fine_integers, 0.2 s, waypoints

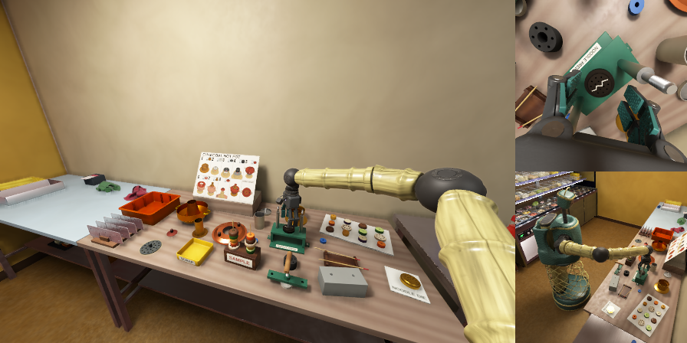R 876 -229 937, 2 2 -100, 99 16 2, 73. Base. Camera 144 -9 1452, 94 -8 -32, -8 -100 0
87640,-22901,93725,20330,23889,384,7343,0,0,0

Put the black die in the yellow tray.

87451,-23007,92213,19514,24535,14,7344,1,1,-1
